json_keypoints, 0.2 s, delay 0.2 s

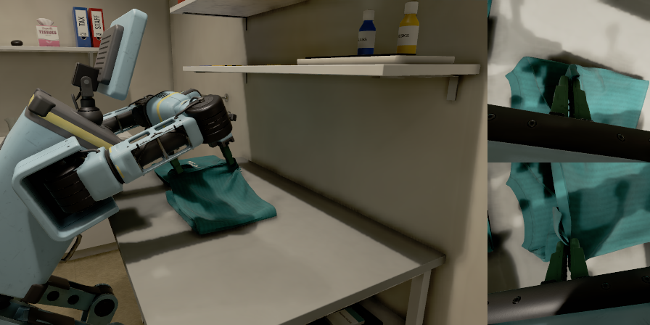R 409 -4 910, 39 -7 -92, 1 -100 8, 7. L 602 -8 913, 36 -8 -93, 0 -100 8, 4. Base. Camera 54 -1047 1236, 48 83 -27, 86 -50 0
{"right": {"points": [361.4, 4.5, 1020.4, 408.6, 9.2, 909.4, 408.9, -17.5, 911.6]}, "left": {"points": [558.5, 0.9, 1024.7, 601.6, -20.3, 914.1, 601.6, 3.5, 912.2]}, "base": [0.0, 0.0, 0.000]}

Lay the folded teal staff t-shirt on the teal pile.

{"right": {"points": [367.8, 43.6, 983.9, 408.4, 42.0, 870.3, 408.8, 16.7, 873.6]}, "left": {"points": [564.5, 41.5, 987.5, 602.2, 15.4, 876.1, 602.3, 35.2, 873.3]}, "base": [0.0, 0.2, 0.000]}
